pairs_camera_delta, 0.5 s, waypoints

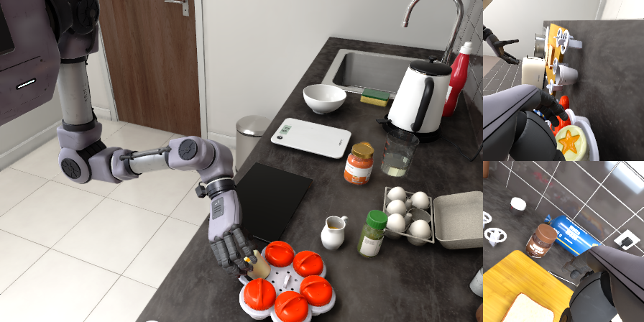R -152 367 269, -2 82 57, 93 22 -29, 96, tips 15 -12 123, 26 105 124, 5 106 125, -16 106 122, -40 102 103. L 8 201 754, 61 77 18, 36 -47 81, 64, tips 15 -7 125, 24 -86 126, 5 -87 125, -14 -87 122, -36 -86 109. Base. Camera 673, 2 -82 -57

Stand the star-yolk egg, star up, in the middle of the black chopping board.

R: position x=+0 y=+0 z=+0 | L: position x=+9 y=+11 z=+3 rotation rx=+0.0 ry=+0.0 rz=-0.1 thumb thumb_x=+0 thumb_y=+0 thumb_z=+0 index index_x=+0 index_y=+0 index_z=+0 middle middle_x=+0 middle_y=+1 middle_z=+0 ring ring_x=+0 ring_y=+0 ring_z=+0 little little_x=+0 little_y=+0 little_z=+0 | base forward=+0 left=+0 turn_left=+0.0
